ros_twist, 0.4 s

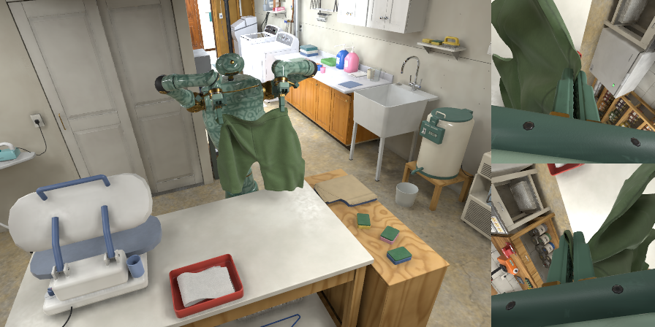R 522 -163 585, 57 -2 -82, -82 1 -57, 4. L 522 142 593, 56 -18 -81, 82 -1 57, 3. Base. Camera 1886 -350 1162, -84 18 -51, 25 96 -8

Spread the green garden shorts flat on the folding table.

right_twist: {linear: {x: 0.000, y: 0.000, z: 0.000}, angular: {x: 0.01, y: 0.00, z: 0.00}}
right_gripper: {position: 0.000}
left_twist: {linear: {x: 0.000, y: 0.000, z: 0.001}, angular: {x: 0.00, y: -0.01, z: 0.01}}
left_gripper: {position: 0.000}
cmd_vel: {linear: {x: 0.000, y: 0.000}, angular: {z: 0.000}}
